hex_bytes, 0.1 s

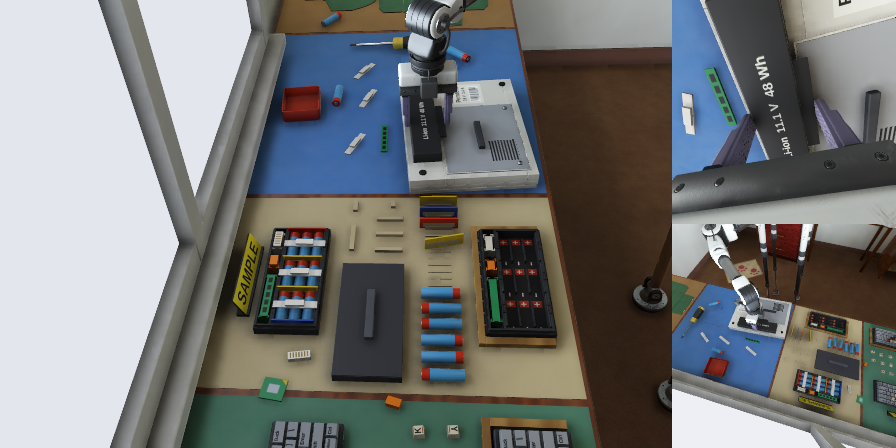R 121 857 1186, 0 100 0, 100 0 -1, 70. Base. Camera 1679, -5 69 72, 100 8 0

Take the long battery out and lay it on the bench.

7FF7FE7C3800800800747800800800
